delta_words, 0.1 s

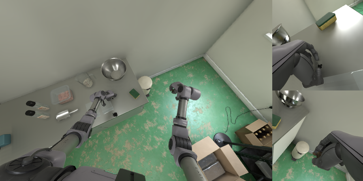R 301 786 303, 0 100 1, -35 0 94, 7, tips 15 35 124, 21 57 125, 5 57 125, -12 42 59, -27 39 54. L -239 978 297, 3 100 -4, -72 -1 -69, 12, tips 15 -28 109, 23 -66 109, 5 -43 74, -11 -40 66, -27 -38 59. Base. Camera 1134, 0 93 36, 100 0 0

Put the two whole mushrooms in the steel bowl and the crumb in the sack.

R right 0 close 7t500505499i500499499m500496498r500500500l500500500 L down 5 cw 3 close 1t500501501i500501500m500500500r500500500l500500500
